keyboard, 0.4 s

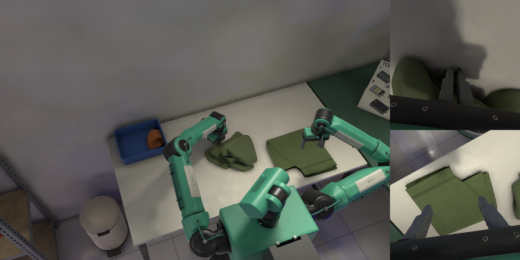R 544 1407 946, 0 100 0, -100 1 -6, 77. L 113 1634 1109, 6 100 -7, 73 0 68, 7. Base. Camera 1650, -1 80 60, 100 1 0

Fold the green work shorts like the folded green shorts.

L> a4 r11 w5
